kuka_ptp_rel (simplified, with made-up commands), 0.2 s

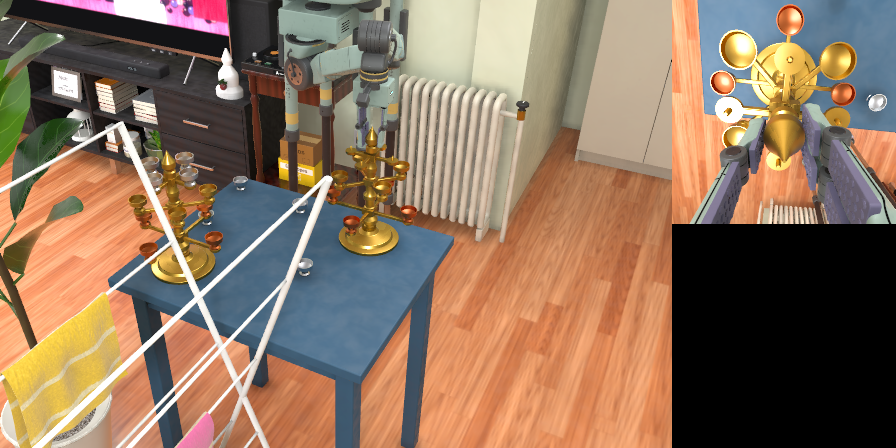R joints -73 113 75 53 79 115 9, 657 422 292, 0 0 -100, 10 -99 0, 30. Torso joints 617. Base. Camera 2013 1039 1044, -73 -39 -56, -47 88 0

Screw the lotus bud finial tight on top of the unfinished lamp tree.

PTP_REL {A1 0.06, A2 -0.44, A3 -0.89, A4 0.21, A5 0.92, A6 0.38, A7 24.89}
GRIP(0.0)
